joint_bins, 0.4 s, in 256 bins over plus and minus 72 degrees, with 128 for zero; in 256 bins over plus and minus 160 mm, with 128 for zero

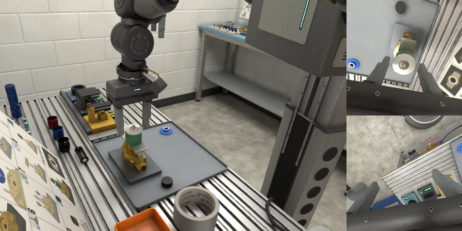R joints -38 139 36 130 -56 20 167, 412 -330 1129, 0 0 -100, 0 100 0, 110. L joints 100 7 -118 81 -65 14 92, 571 95 986, 0 1 -100, 95 31 0, 59. Torso joints 818. Base. Camera 656 652 1325, -28 -83 -48, -96 29 6

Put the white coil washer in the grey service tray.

128 128 128 128 128 128 128 255 128 129 128 128 129 128 128 96 128 128 128 128
